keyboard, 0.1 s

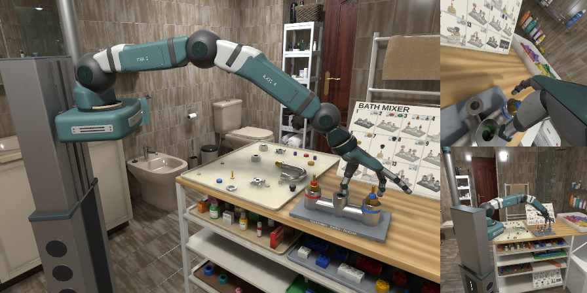R 373 384 723, -1 100 0, 97 1 -24, 96, tips 15 6 125, 23 93 125, 4 153 102. Base. Camera 1359, -1 31 95, 100 4 0

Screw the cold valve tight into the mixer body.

> s7 x1
